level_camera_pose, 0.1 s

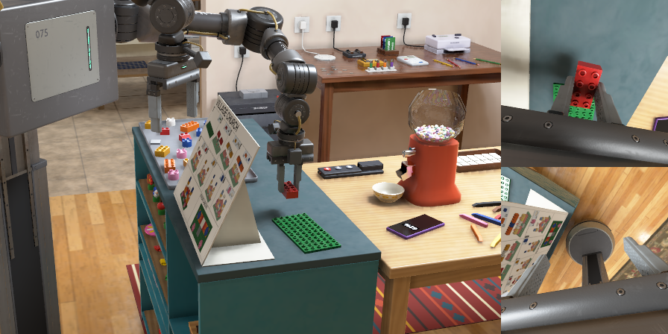R -144 441 1413, 0 100 0, -51 0 -86, 110. L 109 731 1765, -1 100 0, 96 1 27, 30. Base. Camera 803, 1 36 93, 100 -2 0
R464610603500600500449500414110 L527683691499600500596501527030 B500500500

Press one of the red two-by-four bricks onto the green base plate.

L532684682500600500594500533000
